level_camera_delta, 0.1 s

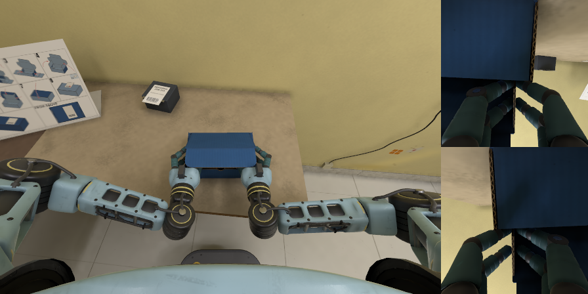R 101 501 313, 1 24 97, -100 -4 2, 5, tips 19 -10 129, 19 11 129, -19 11 129, -19 -11 128. L -103 500 310, -3 24 97, -100 5 -4, 0, tips 18 6 131, 19 -6 130, -19 -6 130, -19 6 130. Base. Head 0 56. Camera 602, 0 83 56, 100 0 0

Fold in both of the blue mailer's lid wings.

R500499492500500500498t500501499i500500500m500500500r500500500 L500501501500500501500t500474484i500534475m500535473r500467475 B500500500
